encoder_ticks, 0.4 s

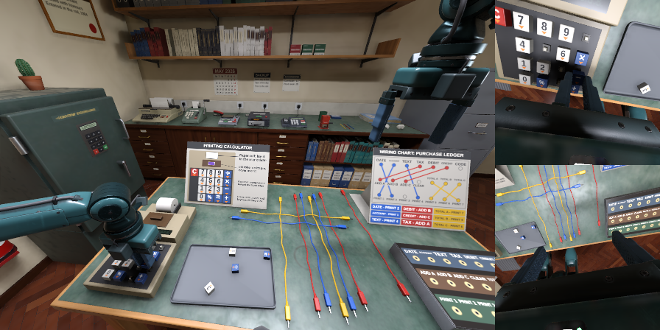R joints 142 43 -121 80 -56 104 -149, 462 -295 1197, 0 0 -100, 0 -100 0, 110. L joints 91 74 -103 127 83 -80 52, 347 294 880, 0 0 -100, -4 -100 0, 19. Torso joints 366. Base. Camera 119 6 1318, 86 6 -51, 7 -100 0
3664,2535,666,2953,1412,3228,347,110,3086,2887,881,3494,2995,1132,2635,19,366,0,0,2048

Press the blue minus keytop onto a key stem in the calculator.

3664,2535,666,2952,1412,3228,347,110,3058,2880,868,3484,2966,1160,2637,13,366,0,0,2048
